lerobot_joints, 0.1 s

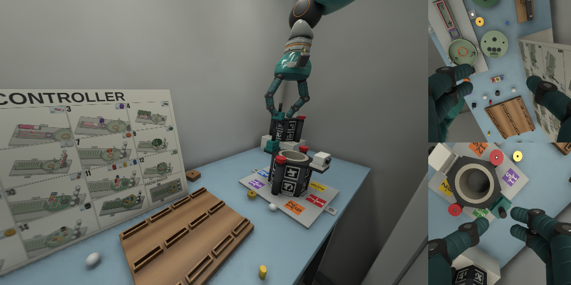R joints 23 126 -34 105 130 -65 -38, 324 -507 232, 3 13 -99, 82 56 9, 24, tips 0 -21 145, 12 20 146, -12 20 147. L joints 101 59 -70 95 -77 97 29, 479 165 287, 0 0 -100, 87 -50 0, 62, tips 0 40 145, 12 -39 146, -12 -39 146. Torso joints 476. Base. Head -46 20. Camera 173 -67 290, 65 -67 -34, -72 -70 0
{"right_j1.pos": 23.2, "right_j2.pos": 126.0, "right_j3.pos": -34.0, "right_j4.pos": 105.3, "right_j5.pos": 130.2, "right_j6.pos": -64.6, "right_j7.pos": -37.8, "right_grip.pos": 19, "right_thumb_x.pos": 0.0, "right_thumb_y.pos": -21.1, "right_thumb_z.pos": 145.3, "right_index_x.pos": 11.5, "right_index_y.pos": 20.4, "right_index_z.pos": 146.4, "right_middle_x.pos": -11.5, "right_middle_y.pos": 19.9, "right_middle_z.pos": 146.6, "left_j1.pos": 101.1, "left_j2.pos": 59.0, "left_j3.pos": -69.8, "left_j4.pos": 95.1, "left_j5.pos": -77.4, "left_j6.pos": 96.6, "left_j7.pos": 29.4, "left_grip.pos": 49, "left_thumb_x.pos": 0.0, "left_thumb_y.pos": 40.2, "left_thumb_z.pos": 145.3, "left_index_x.pos": 11.5, "left_index_y.pos": -38.9, "left_index_z.pos": 146.4, "left_middle_x.pos": -11.5, "left_middle_y.pos": -39.3, "left_middle_z.pos": 146.5, "t1.pos": 476.3, "forward.pos": 0.0, "left.pos": 0.0, "turn_left.pos": 0.0, "pan.pos": -45.8, "tilt.pos": 20.1}

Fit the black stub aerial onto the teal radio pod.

{"right_j1.pos": 28.2, "right_j2.pos": 133.8, "right_j3.pos": -41.0, "right_j4.pos": 113.0, "right_j5.pos": 135.0, "right_j6.pos": -60.8, "right_j7.pos": -39.7, "right_grip.pos": 19, "right_thumb_x.pos": 0.0, "right_thumb_y.pos": -21.2, "right_thumb_z.pos": 145.2, "right_index_x.pos": 11.5, "right_index_y.pos": 20.9, "right_index_z.pos": 146.6, "right_middle_x.pos": -11.5, "right_middle_y.pos": 20.0, "right_middle_z.pos": 146.5, "left_j1.pos": 101.1, "left_j2.pos": 59.0, "left_j3.pos": -69.9, "left_j4.pos": 95.0, "left_j5.pos": -77.4, "left_j6.pos": 96.6, "left_j7.pos": 29.4, "left_grip.pos": 50, "left_thumb_x.pos": 0.0, "left_thumb_y.pos": 40.7, "left_thumb_z.pos": 145.6, "left_index_x.pos": 11.5, "left_index_y.pos": -39.3, "left_index_z.pos": 146.4, "left_middle_x.pos": -11.5, "left_middle_y.pos": -39.6, "left_middle_z.pos": 146.5, "t1.pos": 476.3, "forward.pos": 0.0, "left.pos": 0.0, "turn_left.pos": 0.0, "pan.pos": -45.8, "tilt.pos": 20.1}
